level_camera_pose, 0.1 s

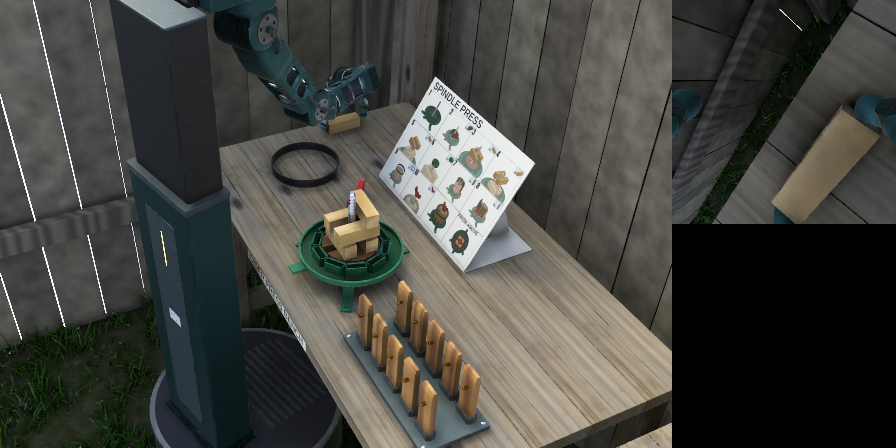R 14 1259 2079, -18 91 37, 41 41 -82, 122, tips 0 -74 153, 57 33 154, -59 34 154. Base. Camera 1302, 0 63 78, 100 -1 0
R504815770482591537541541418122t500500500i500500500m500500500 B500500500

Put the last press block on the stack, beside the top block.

R504815770482591537541541418106i493496500m507496500
